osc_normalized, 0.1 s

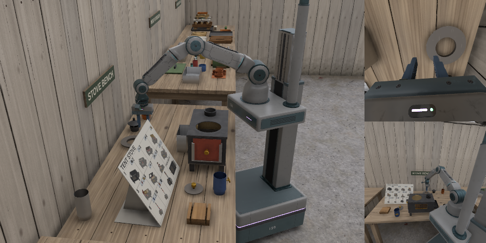R 687 -114 779, 0 0 -100, 91 -42 0, 36. Base. Camera 1087 1587 1625, -31 -85 -43, -94 35 -2

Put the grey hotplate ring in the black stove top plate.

[0.096, -0.062, -0.093, 0.002, 0.007, -0.080, 0.34, 0.000, 0.000, 0.000]
